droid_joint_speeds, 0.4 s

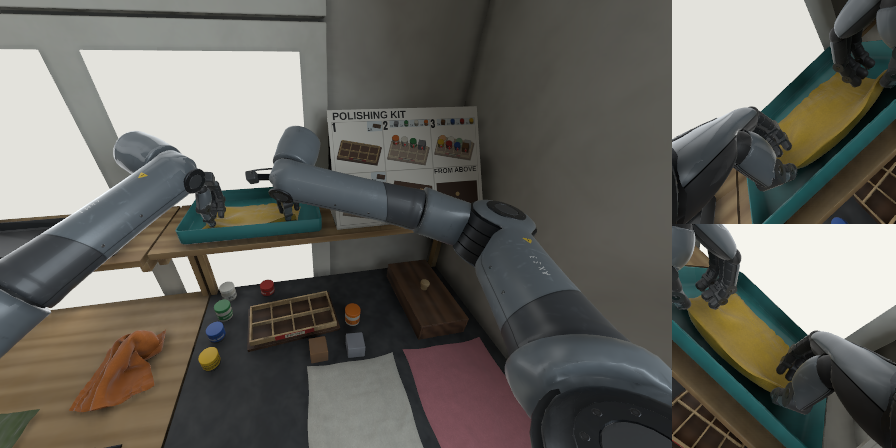R joints 73 57 -57 97 55 -77 60, 700 -163 401, 7 0 -100, 99 -9 7, 21, tips 17 28 124, 25 66 124, 6 66 124, -14 65 121. L joints 79 30 -51 70 58 -70 28, 746 6 403, 6 -3 -100, -91 41 -7, 20, tips 17 -29 123, 25 -65 125, 6 -65 124, -14 -66 121. Torso joints 724. Base. Head -25 32. Camera 132 -38 721, 77 -36 -53, -42 -91 0

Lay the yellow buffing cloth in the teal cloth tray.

[0.04, 0.00, 0.02, 0.01, 0.05, -0.07, -0.01, 0.68, 0.000, -0.013, 0.000, 0.000, 0.013, 0.000, 0.000, 0.013, 0.000, -0.003, 0.015, 0.000, 0.02, 0.02, 0.02, 0.03, 0.03, -0.06, 0.01, 0.68, 0.000, 0.014, 0.000, 0.001, -0.013, 0.000, 0.000, -0.012, 0.000, 0.001, -0.012, 0.000, 0.000, 0.000, 0.000, 0.000, 0.00, 0.00]
